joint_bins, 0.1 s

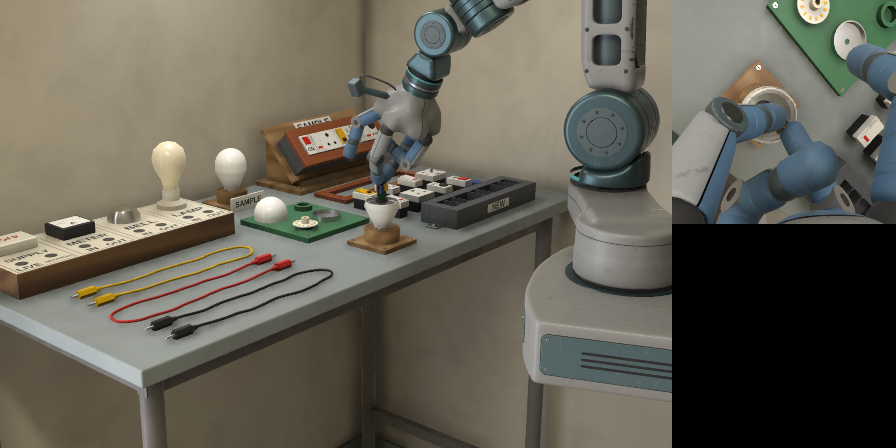R joints 74 -66 -5 132 5 28 96, 468 -242 974, 40 -13 -91, -31 -95 0, 1, tips 0 -10 158, 72 0 158, 0 9 158, 23 0 99. Torso joints 579. Camera -6 1264 1368, 33 -90 -29, -94 -35 -1

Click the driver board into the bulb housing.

128 128 131 131 128 121 129 0 128 128 128 128 128 128 128 128 128 128 128 128 128
